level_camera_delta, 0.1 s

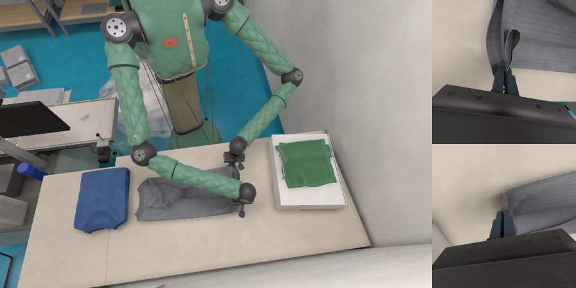R 83 1205 263, -13 99 -2, -99 -13 -11, 3. L 55 1206 488, -13 99 -7, -99 -14 -10, 4. Base. Camera 1313, -3 89 46, 100 3 0

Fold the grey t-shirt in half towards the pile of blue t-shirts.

R481480499500500500499 L480479499499500500496 B500500500
